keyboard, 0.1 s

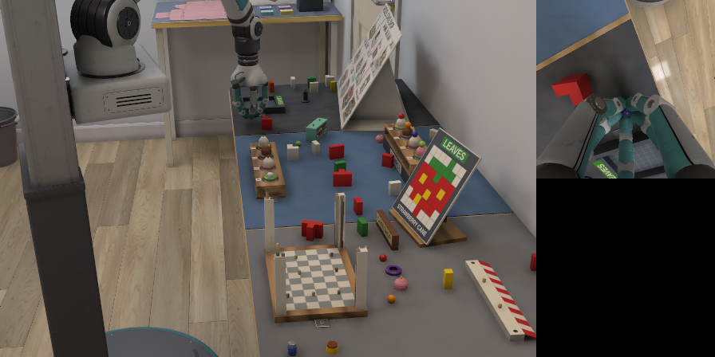R -71 724 2023, 0 100 0, -27 0 96, 11, tips 0 -13 147, 12 -4 147, 8 11 147, -8 12 147, -13 -4 147. Base. Camera 756, -1 42 91, 100 3 0

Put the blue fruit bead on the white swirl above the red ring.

> d1 r13 s14 x11
